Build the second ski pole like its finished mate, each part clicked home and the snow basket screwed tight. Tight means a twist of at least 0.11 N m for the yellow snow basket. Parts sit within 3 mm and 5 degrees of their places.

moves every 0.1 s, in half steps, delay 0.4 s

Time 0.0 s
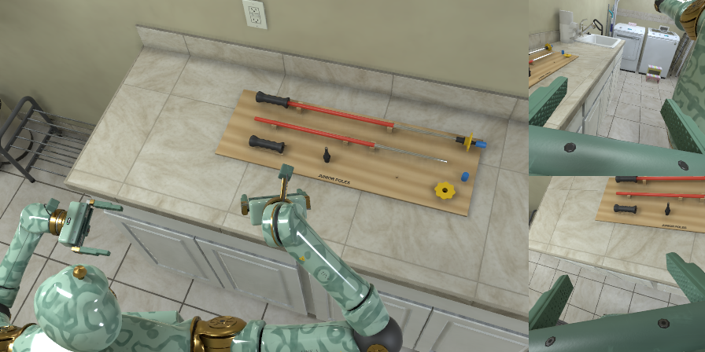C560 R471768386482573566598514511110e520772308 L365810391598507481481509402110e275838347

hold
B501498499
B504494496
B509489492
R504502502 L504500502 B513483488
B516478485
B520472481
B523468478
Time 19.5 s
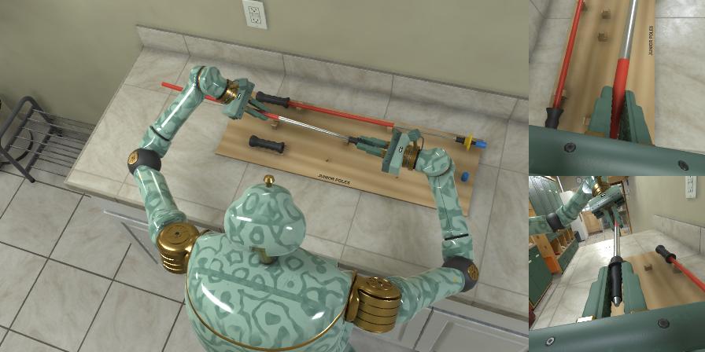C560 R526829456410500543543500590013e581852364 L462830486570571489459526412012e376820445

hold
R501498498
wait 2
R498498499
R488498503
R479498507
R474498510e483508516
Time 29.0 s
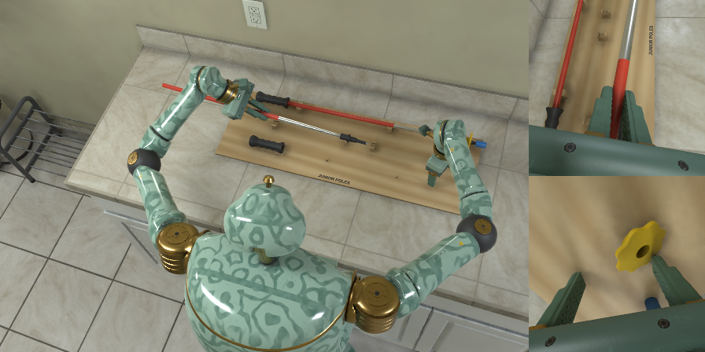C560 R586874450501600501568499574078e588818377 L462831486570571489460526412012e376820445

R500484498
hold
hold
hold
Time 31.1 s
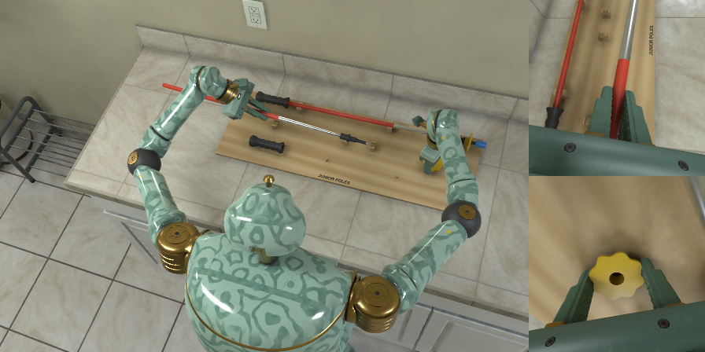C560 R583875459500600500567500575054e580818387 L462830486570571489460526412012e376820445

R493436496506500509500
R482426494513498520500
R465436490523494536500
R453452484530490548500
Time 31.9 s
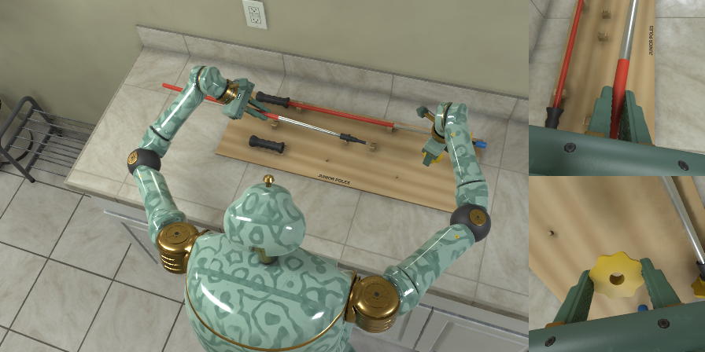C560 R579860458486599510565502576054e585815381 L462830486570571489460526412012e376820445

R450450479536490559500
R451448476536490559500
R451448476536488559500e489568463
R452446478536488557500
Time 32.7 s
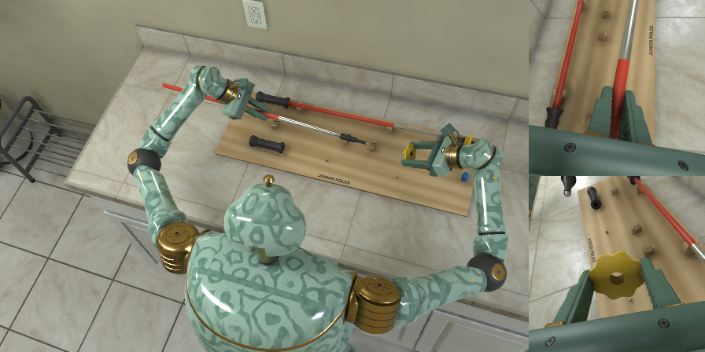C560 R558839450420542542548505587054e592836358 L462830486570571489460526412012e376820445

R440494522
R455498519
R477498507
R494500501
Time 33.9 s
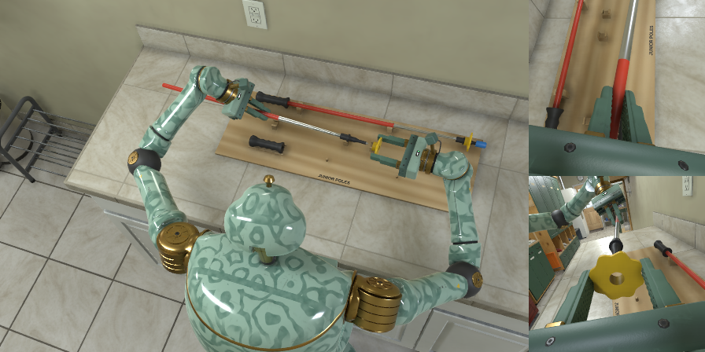C560 R536829452409501542542500591054e583852360 L462831486570571489460526412012e376820445

R476500510586498457500 L500500498476500512500
R476500510590498456500 L500498498476500512500
R478498509591496458500 L500498498476502512500
R478498509591496458500 L498498499476500512500
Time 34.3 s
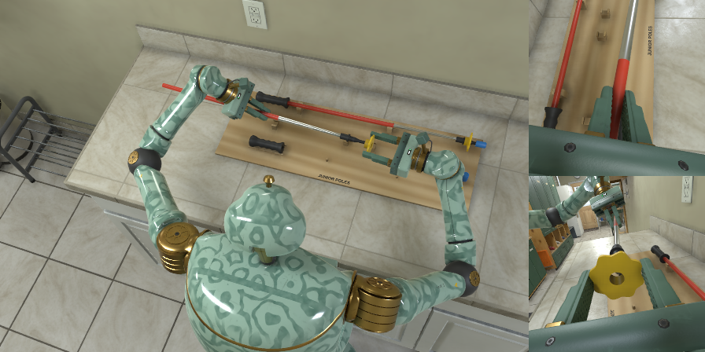C560 R531828453410501544543487589054e581853362 L462830486569571487459523412012e376820446

R478498509590498456500 L498498499476500512500
R481498507585498460500 L500498498478500511500
R488498503556498475500 L500498498487500507500
hold
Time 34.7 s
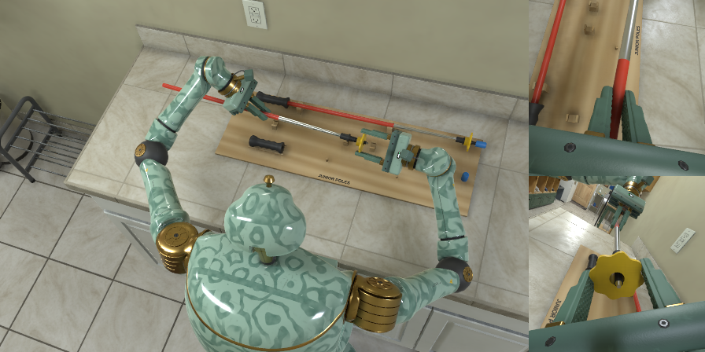C560 R526828456410501543527424560054e577855365 L462831486563573473458504410012e383816449

hold
hold
R498500499468500514500
R498500499435502530500e496500501 L503500497
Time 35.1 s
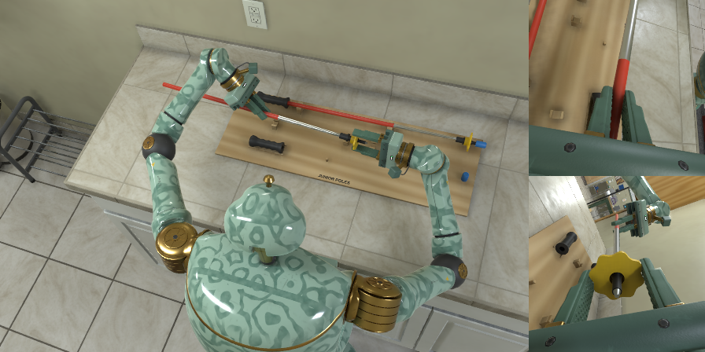C560 R523828458410501543503400509054e575856368 L461831486557573462457487410012e388812451

R498500499411502541500 L503498497503498497500
R496500499402502546500 L503498497507498496500
R496500501396504549500 L502498500509500494500
R496500501394504549500 L504498499511500493500
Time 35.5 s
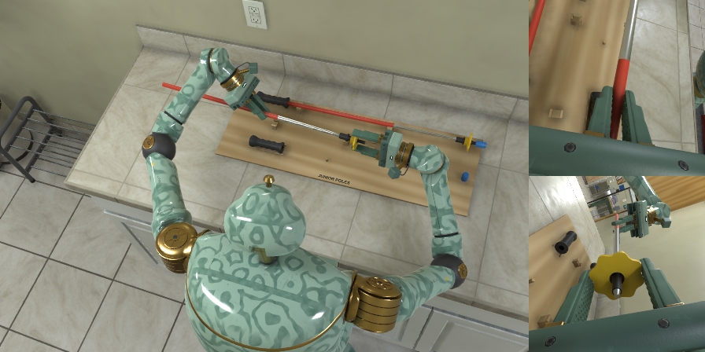C560 R523828458410502543505401515054e575856368 L461831486557573462457487411012e388812451

R496500499394504549500 L503498497513498493500
R496500499394504549500 L503498497513498493500
R496500499394504549500 L503498497515500492500
R498500500393504550500 L504500499516500490500
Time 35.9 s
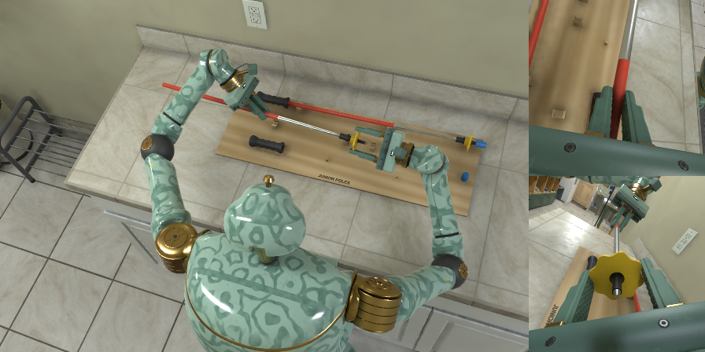C560 R523828458410501543534439572054e576855367 L461831486558574465457491410012e387812450

R496502499394504547500 L503498497518498490500
R496500499396504547500 L501496498518498490500
R496500499394504547500e506496499 L501496498520500489500
R498500499394504547500 L503498497520500489500
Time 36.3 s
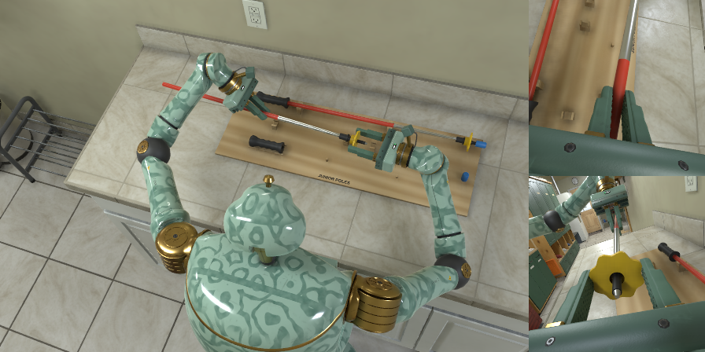C560 R522828458410502544543519588054e577854367 L461831486561574472457501410012e383814449

R498502499394504547500 L503498497520500489500
R496502499394504547500 L502496500520498489500
R496502499392504548500 L502496500522498489500
R496500499394504547500 L502496500522498489500
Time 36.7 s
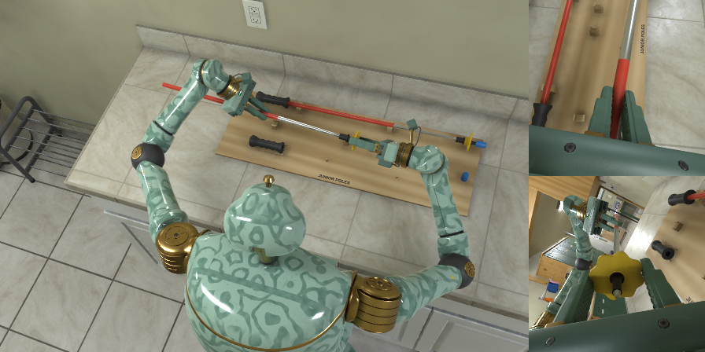C560 R522828458410502543524585546054e579852366 L461831486566573482458516411012e378817447

R498500499394504546500 L504496499520498489500
R498500499392504548500 L503496497518498490500
R498500499394502547500 L501496498518498490500
R496500499394502547500 L502498500518498490500
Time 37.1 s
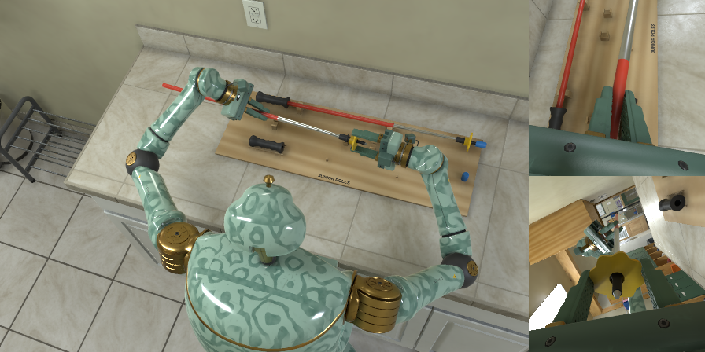C560 R522828458410502543489596473054e581850366 L461831486571570493460532414012e374821444

R496500499392502548500 L502496500516500490500
R498500499394502547500 L501496498515500492500
R498500499396502547500 L503496497513498493500
R498500499394504549500 L503496497511500493500
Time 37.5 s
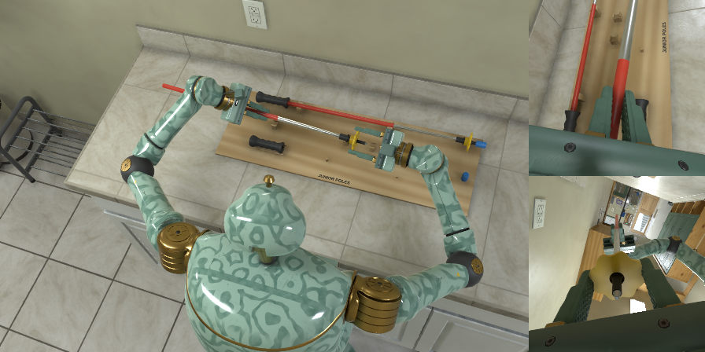C560 R522828458410503543462543418054e584846366 L462831486576566502463546419012e370823441

R498500499394504549500 L501496498509500494500
R498500499398502547500e506484501 L501498498509500494500
R498500500413502541500
R498500500437502529518 L501496498503500497500
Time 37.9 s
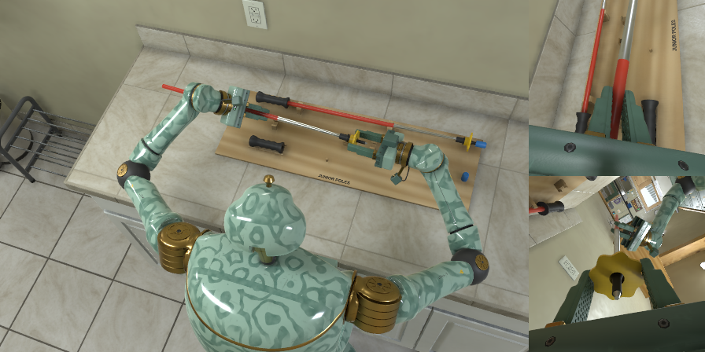C560 R522828458409503542460461417054e586842366 L462830486579561509466556425012e367826439

R500500500465502516500
hold
R500500498
R500498498505500497500
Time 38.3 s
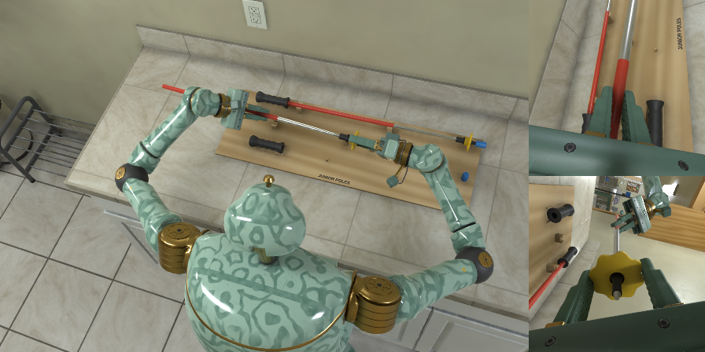C560 R522828458409502542482407467054e588839365 L462831486580558513467561428012e365826438

R500498498533498484500 L500500498498500500500
R500498498565498470500
R500500498591496458500 L500498500494500501500
R500500498602496452500 L500498498493500504500
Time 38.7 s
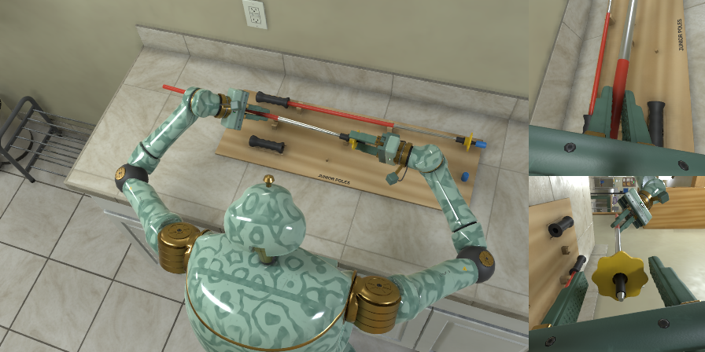C560 R522828458410502543489402481072e588838365 L462830486581558513468562428012e365827437

R500500500609498448500 L500498498491500504500
R500498498609496448500 L500498498487500505500
R500498498609496448500 L500498498485500508500
R500500498609496450500 L500500498483500508500
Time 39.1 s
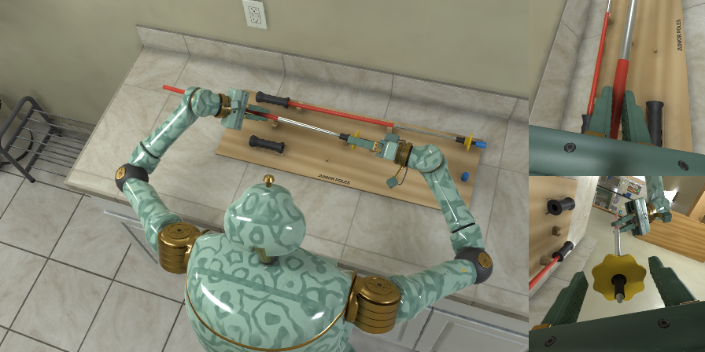C560 R521828458409502542472422444072e587840365 L462830486580558512467560427012e366826438

R500500498607496450500 L500498498481500508500
R498498500611496449500 L500498498479500509500
R500498500611496449500 L500498498479500509500
R500500500609498450500e486522501 L500498498478502509500
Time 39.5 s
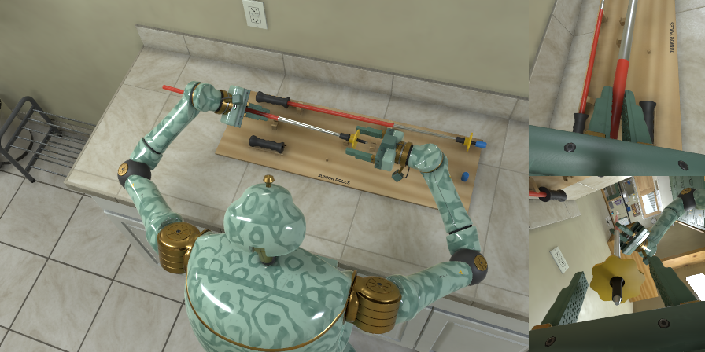C560 R522828458410504543457500410072e585844366 L462830486578563506465551422012e368825440

R500500498607498448500 L500498498478500511500
R500498498609498448500 L500498498476500512500
R500498498607496450500 L500498498478500511500
R500500500611496447500 L500498498478500509500
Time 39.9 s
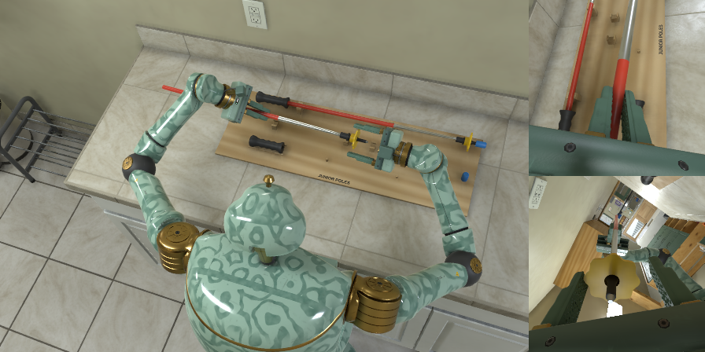C560 R522828458410503543475578442072e582848366 L462831486573568496462537415012e372822443

R500498500609496450500 L500500498478500509500
R498498500607496450500 L500498498479500509500
R500498500607496450500 L500498498482500510500
R500498498609496448500 L500498498483500508500
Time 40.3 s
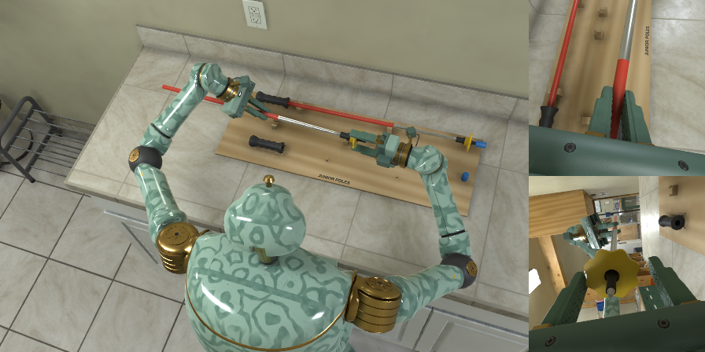C560 R522828458410503544512598518072e580851366 L462830486567572484459519411012e378818447

R500498498609496448500 L500498498485500508500
R500498498609496450500 L500500498487500507500
R500498500611496449500e486514503 L500498498489500505500
R500498500606498451500 L500498498491500504500
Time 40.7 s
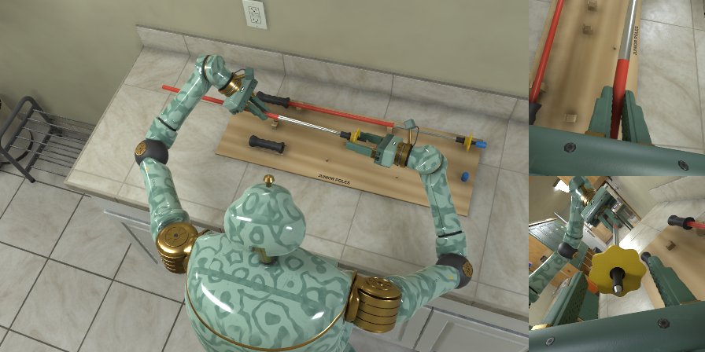C560 R522828458410502544540546579072e578853367 L462830486562573472458501409012e383815449

R498498499589498459500
R500498498564498468460 L500498498496500501500
R500498498537498481460 L500498498
R500498498513498493460
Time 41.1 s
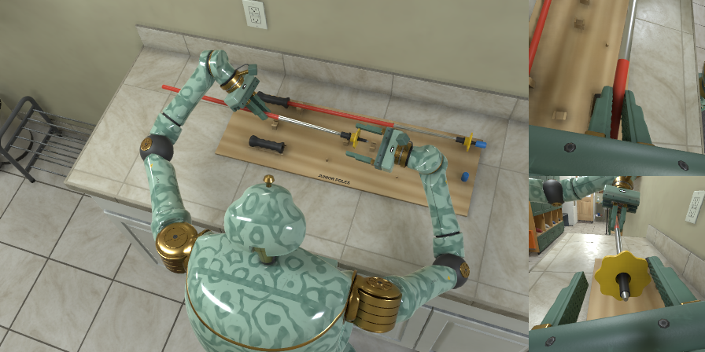C560 R522828458410501543539459582072e576855368 L462830485559573465458490410012e387812450

R500500498502500500490
R500500498500500500490
R500498498500500500490
hold
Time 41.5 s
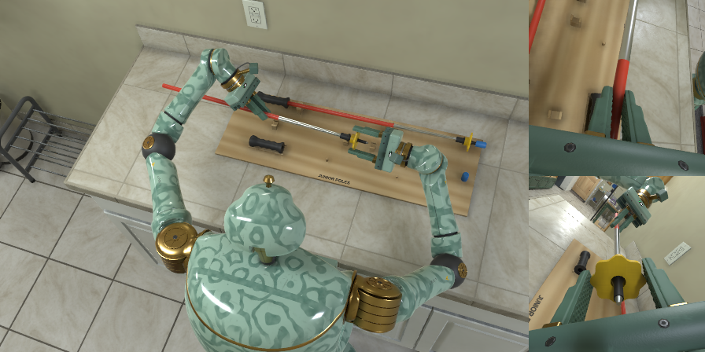C560 R522828458410502543523417551055e575856368 L462830485557573462458486410012e388812451

hold
hold
hold
R500500498467500516500 L500498500502498500500
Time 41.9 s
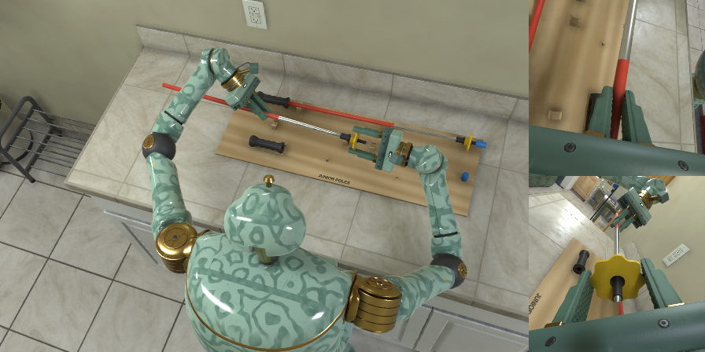C560 R522828458410502543523417550055e575856368 L462830485557573462457486411012e388811451

R500500498432502532500
R500500498408502544500 L500498500505498497500
R498500499396504549500 L500498500507496494500
R498500499393504550500 L498498500511496493500
R498500499391504552500e503498497 L500496500513496493500
R500500498391504550500 L500498500515498492500
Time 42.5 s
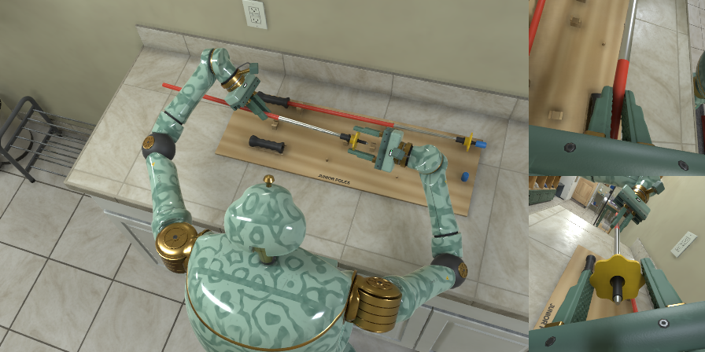C560 R522828458410502544532434568055e576856368 L462831485557573462457487411012e388811451

R500500500391504550500 L500498502516496490500
R500500500393506550500 L500498502518496490500
R500500498391506550500 L500496502520496489500
R500500498388506549500 L500496502520496489500
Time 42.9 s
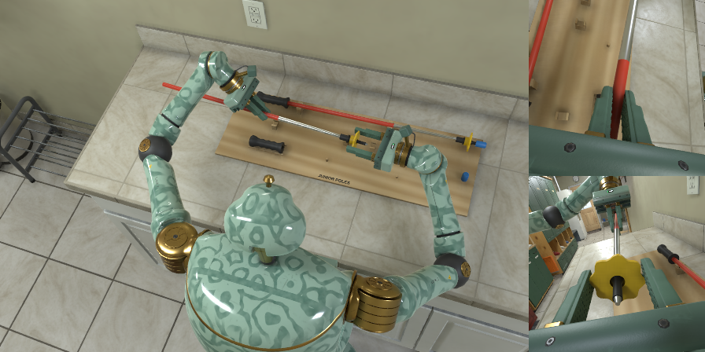C560 R521828458410502543543515589055e577854367 L462831485560574468457496410012e385813450

R500500498388504549500 L500496500522496489500
R498502499390504548500e508490498 L498498500522496489500
R497500497392504548500 L500498500522496489500
R499500496390504548500 L500498502524496488500
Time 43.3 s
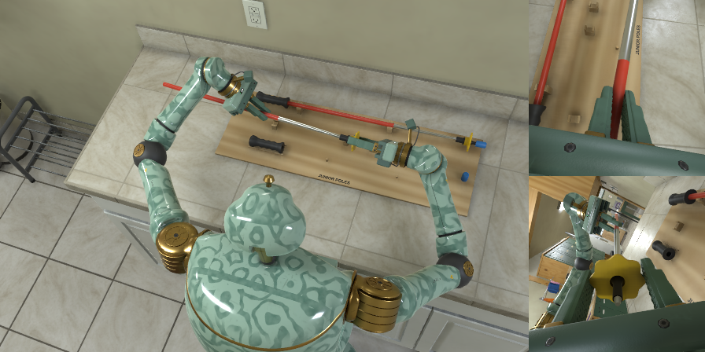C560 R521828458410501544523586546055e579852367 L462831485565573478457511410012e380816448

R500500498388502549500 L500498502524496490500e478520485
R500500498391502550500 L500498502522498491500
R500498498391502550500 L500498500521498491500
R500498498389502551500 L500498500519498492500
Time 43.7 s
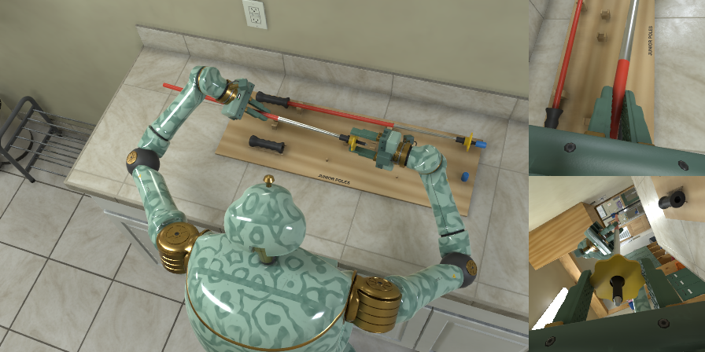C560 R521828458410502544487594468055e581850366 L462831486571570490460529413012e374820445

R500498498391502550500 L498498500519498492500
R500500498393502550500 L498500500517498492500
R500498498391504550500 L500498500515500492500
R500498498389504551500 L500498500511500495500
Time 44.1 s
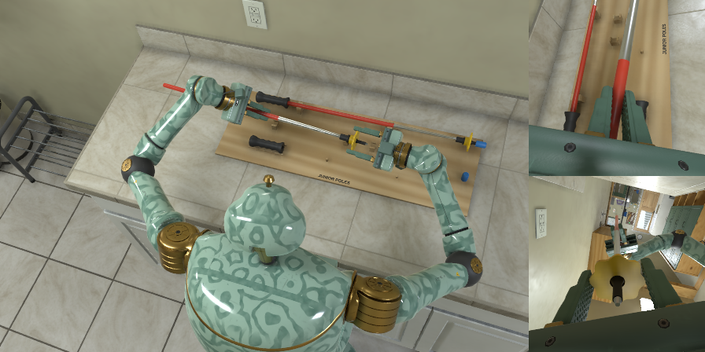C560 R521828458410503543460532414055e583846366 L462830486576565502463546419012e370824441

R502498500393504550500 L500498498509500496500
R502500500411504541500e506490499
R502500500436502532517 L500498498504500499500
R502500500463502517500
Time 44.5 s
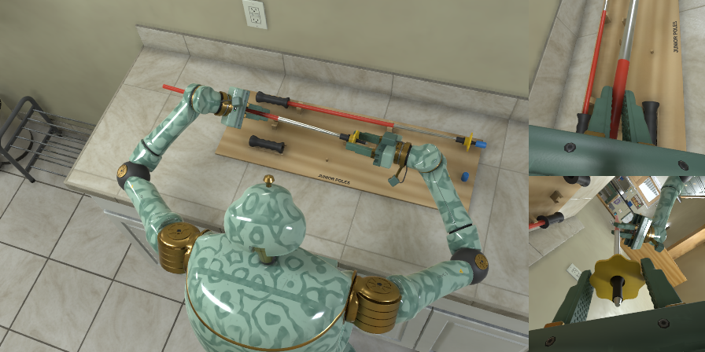C560 R521828458410503543463446424055e586842366 L462830486580560510467557425012e366826439

hold
hold
R498498499506500499500
R498498499534500486500 L500500498498502500500
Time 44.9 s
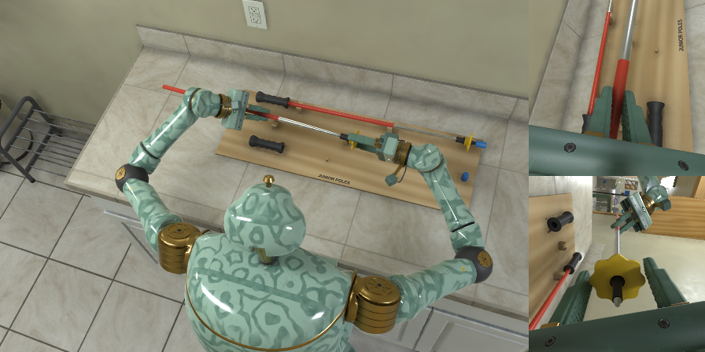C560 R521828458409502542487404476072e588839366 L462830486581558514468562428012e365827438

R500498498566498468500 L500500498496502501500
R500500498590496456500 L500498498494500501500
R500500498604496451500 L500498498493500504500
R500498500609496450500 L500498498491500504500
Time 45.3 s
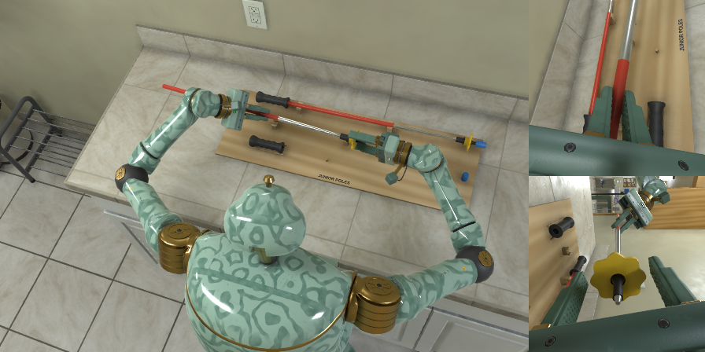C560 R521828458410502543489403481072e588839366 L462830486581558514468562428012e365827437

R500498498609496450500 L500498500489500505500
R500500500611496449500 L500498500485500508500
R498500499609496448500 L500500498483500508500
R500500500609498448500 L500498498481500508500
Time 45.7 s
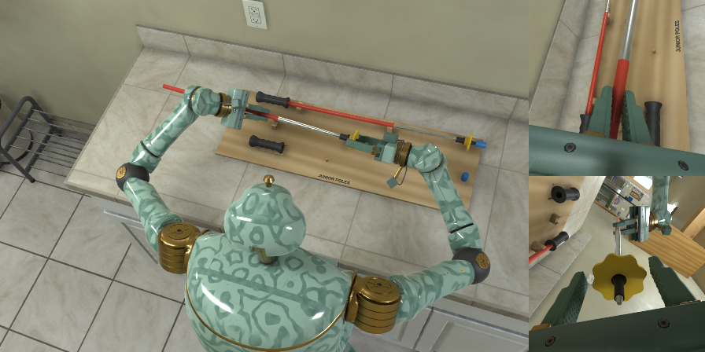C560 R521828458409503542465437430072e586842366 L462830486580559511467558426012e366826438

R500500498607498450500 L500498498479500509500
R500498498609496450500 L500498498479500509500
R500498498609496448500 L499500496478500511500
R500500500607496450500 L498498499478500511500
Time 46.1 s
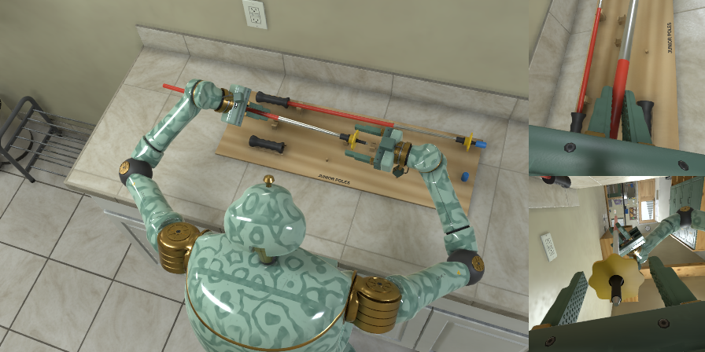C560 R521828458410503543459523412072e584846366 L462830486577564504464548420012e369824441

R500498500609496450500 L500498498478502509500
R498500500609496450500 L500498498478502509500
R500498498609498448500e484518502 L500498498478500511500
R500498498609498450500 L500498498478500511500
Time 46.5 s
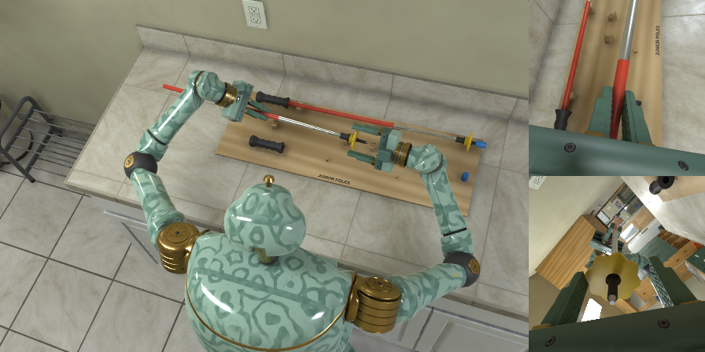C560 R521828458410504544484590459072e582849366 L462831486572569493461532414012e373821444

R500498498607496450500 L500498498479500509500
R500498500607496448500 L500498498481500508500
R500498500607496448500 L500498498483500508500
R500498498609496450500 L500498498485500508500
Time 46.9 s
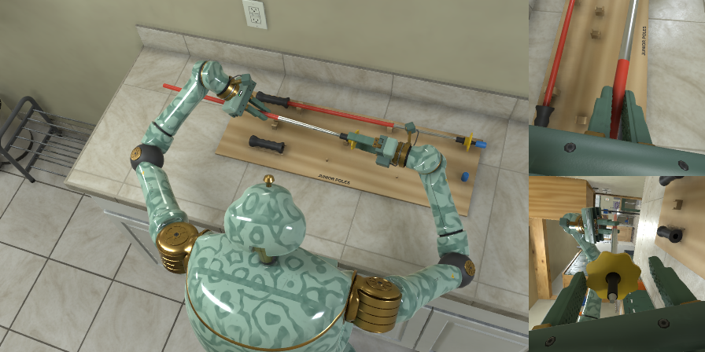C560 R521828458410503544521590537072e579852367 L462830486566573481458514410012e379817447

R500498498611496449500 L500500498485500508500
R500498500609496450500 L500500498489500505500
R498498500606496451500 L500498498493500504500
R498498499589498459500 L498498499495500503500
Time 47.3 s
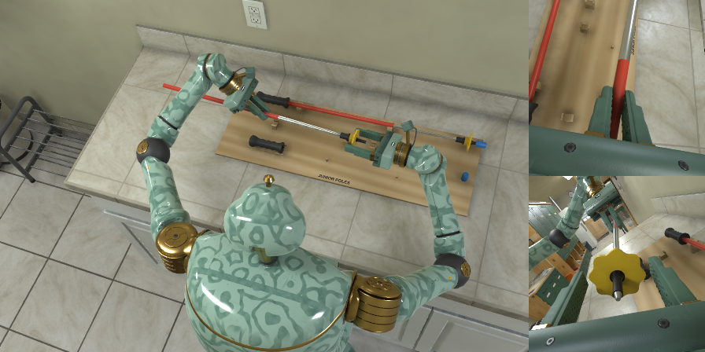C560 R521828458410503544543525587072e577854367 L462830486561573470457498410012e384814449

R500500498566498468460 L500498500496500501500
R500500498537498481460 L500498498498500500500
R500498500513500493460 L500498498
R500498498502500500490
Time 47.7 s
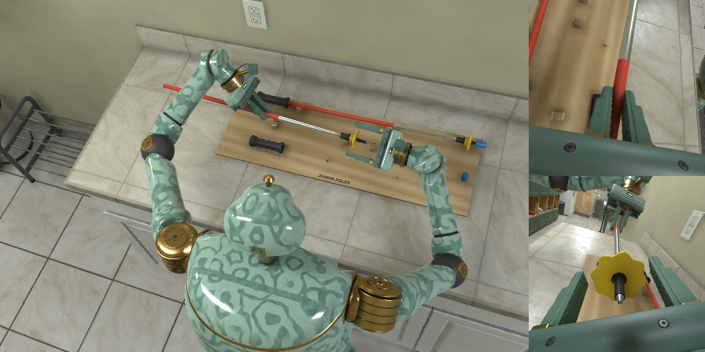C560 R521828458410501543534441573072e575855368 L462831485558573463458489410012e387812451

R500498498500500500490
R500500500500500500490
hold
hold
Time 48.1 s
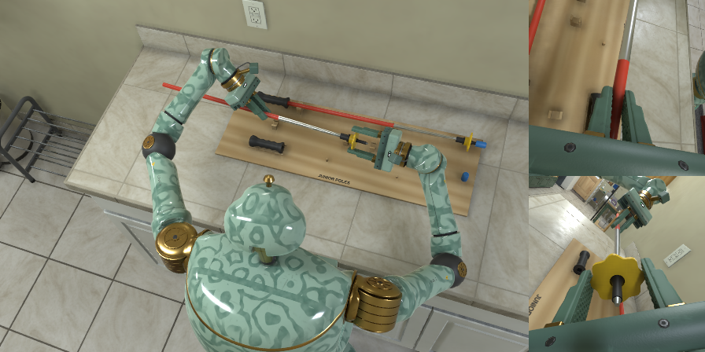C560 R521828458410502543523417550056e575856368 L462830485557573462458487410012e388811451

R500498498
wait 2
R500500498467502516500
R500500498434502532500e500502500 L500498500501500498500
R500498498411502541500 L500498500505498497500
R500500500400504546500 L500498500507498494500
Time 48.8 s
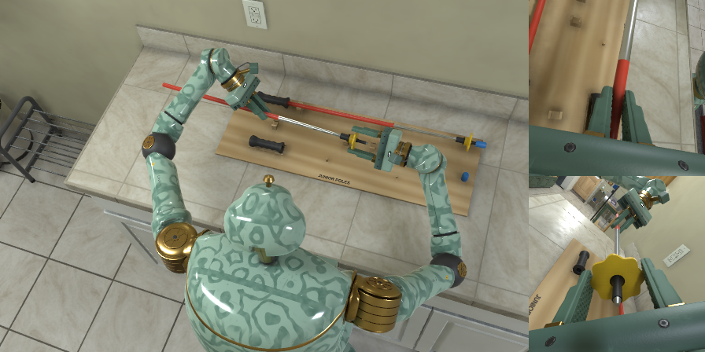C560 R521828458410502543523417550055e575856368 L462830485557573462458487410012e388811451

R498500499396504549500 L500498500511498493500
R498500499394504549500 L500496500513498493500
R500500498394504549500 L500496500514498491500
R500500498392504548500 L500498500516496490500
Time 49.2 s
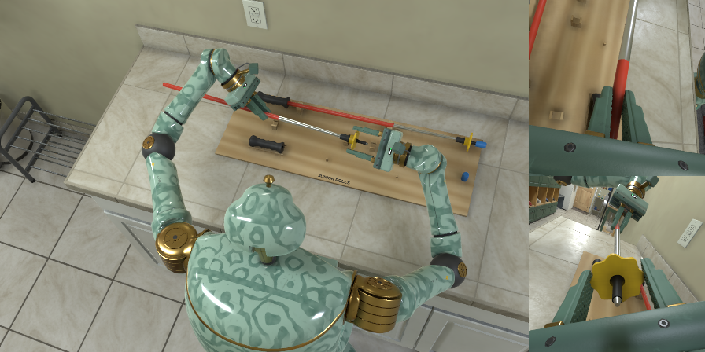C560 R521828458410501543537450578056e575856368 L462831485558573463457489410012e388812451

R500500498394504547500e505494497 L500498500518496490500
R500500498394506547500 L500496500518496490500
R498502499394506547500 L498496500520498489500
R500502500394504547500 L500498502522496489500
